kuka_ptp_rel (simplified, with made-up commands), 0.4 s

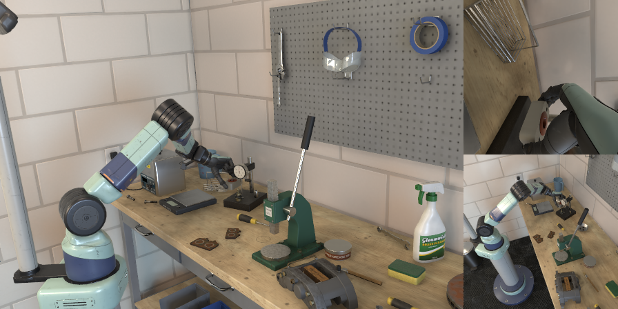R joints -29 54 52 87 74 -61 -127, 441 524 80, 54 -31 -78, 54 84 4, 70, tips 16 4 125, 24 89 125, 6 90 125, -10 43 56, -22 42 51. Camera 503 -1213 668, -3 96 -26, 100 1 -7

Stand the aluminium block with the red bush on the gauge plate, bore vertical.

GRIP(55.8)
SET_thumb({thumb_x -1.2, thumb_y 0.0, thumb_z 0.0})
